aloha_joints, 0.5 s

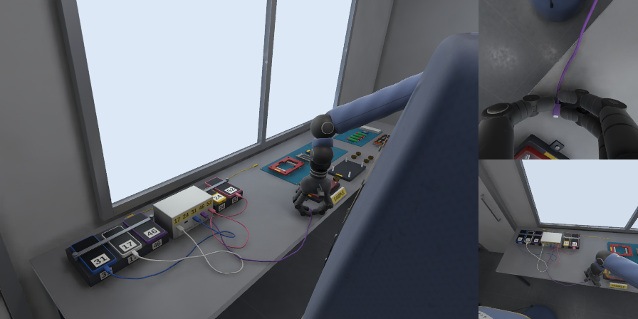R joints 94 79 -123 127 -66 -20 95, 469 -496 3, 4 -4 -100, 78 63 1, 5, tips 0 -17 159, 15 8 160, -15 14 160. Torso joints 745. Base. Camera 39 439 707, 59 -68 -44, -74 -67 4
[1.640, 1.380, -2.150, 2.222, -1.146, -0.354, 1.665, 0.03, 0.000, -0.017, 0.159, 0.015, 0.008, 0.160, -0.015, 0.014, 0.160, 0.745, 0.000, 0.000, 0.000]

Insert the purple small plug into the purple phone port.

[1.639, 1.380, -2.150, 2.221, -1.145, -0.354, 1.663, 0.00, 0.000, -0.012, 0.157, 0.015, 0.005, 0.159, -0.015, 0.011, 0.159, 0.745, 0.000, 0.000, 0.000]
